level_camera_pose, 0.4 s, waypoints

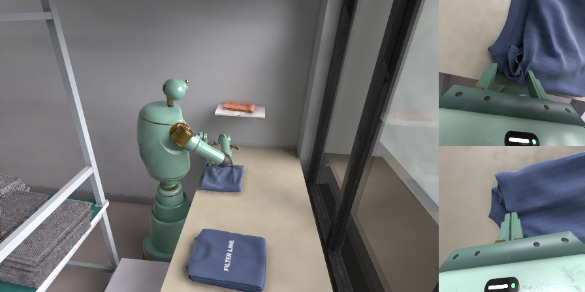R 101 1033 1662, 29 95 -7, -14 -2 -99, 2. L -66 1043 1685, 27 94 -22, -2 -22 -98, 61. Base. Camera 1877, 0 47 88, 100 -1 0
R525758666529595493486498401002 L484761671527594478498478402061 B500500500

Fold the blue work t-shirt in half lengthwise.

R525758666529595493486498401000 L483761672527594478498478402044
